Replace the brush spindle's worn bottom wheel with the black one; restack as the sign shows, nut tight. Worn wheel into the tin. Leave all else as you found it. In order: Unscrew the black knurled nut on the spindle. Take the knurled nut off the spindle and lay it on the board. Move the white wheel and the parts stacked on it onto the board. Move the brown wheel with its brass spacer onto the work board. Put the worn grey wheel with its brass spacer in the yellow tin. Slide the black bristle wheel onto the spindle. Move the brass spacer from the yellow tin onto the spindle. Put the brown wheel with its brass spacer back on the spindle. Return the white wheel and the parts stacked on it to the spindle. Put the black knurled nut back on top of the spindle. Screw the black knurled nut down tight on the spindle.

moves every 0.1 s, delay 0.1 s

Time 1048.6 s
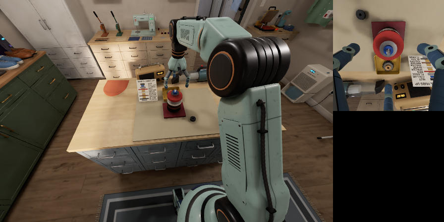C551 R510597382500600500409500540116t500434647i557533647m443533647e535528300 E494551

R525510484i491495500m510494500
R535516478i491495500m510494500
R538524476t500502500i491494500m510494500
R534533478t500504500i491494500m510494500
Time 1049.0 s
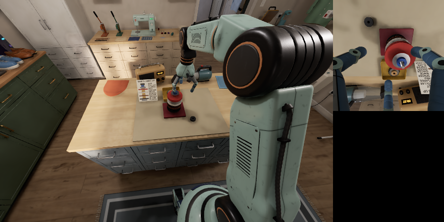C551 R522603375500600500409500540088t500446647i545526647m456525647e539523294 E494551

R529540482t500507500i490494500m510494500
R524545485t500509500i490494500m505498500
R521548486t500511500i495497500m505498500
R520549487t500501499i498499499
